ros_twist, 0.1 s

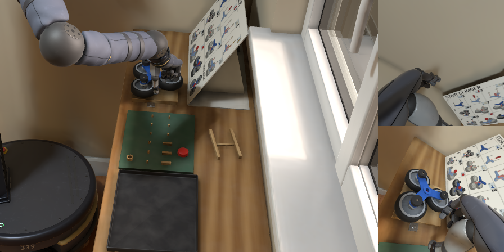R 437 -263 852, 0 0 -100, 57 82 0, 29, tips 15 16 125, 15 78 125, 7 43 74, -10 40 66, -21 39 60. L 610 -23 1313, 0 0 -100, -100 0 0, 96, tips 15 12 123, 21 -106 124, 4 -106 125, -13 -107 122, -28 -104 102. Camera 111 -1605 1815, 24 74 -63, 97 -24 8

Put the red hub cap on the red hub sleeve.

right_twist: {linear: {x: 0.017, y: -0.235, z: -0.033}, angular: {x: 0.00, y: -0.01, z: 0.10}}
right_gripper: {position: 0.023}
right_thumb: {thumb_x: 0.000, thumb_y: 0.038, thumb_z: -0.010}
right_index: {index_x: 0.000, index_y: -0.061, index_z: -0.010}
right_middle: {middle_x: 0.000, middle_y: 0.000, middle_z: 0.000}
right_ring: {ring_x: 0.000, ring_y: 0.000, ring_z: 0.000}
right_little: {little_x: 0.000, little_y: 0.000, little_z: 0.000}
left_twist: {linear: {x: 0.000, y: 0.000, z: 0.000}, angular: {x: 0.00, y: 0.00, z: 0.00}}
left_gripper: {position: 0.096}
left_thumb: {thumb_x: 0.000, thumb_y: 0.000, thumb_z: 0.000}
left_index: {index_x: 0.000, index_y: 0.000, index_z: 0.000}
left_middle: {middle_x: 0.000, middle_y: 0.000, middle_z: 0.000}
left_ring: {ring_x: 0.000, ring_y: 0.000, ring_z: 0.000}
left_little: {little_x: 0.000, little_y: 0.000, little_z: 0.000}
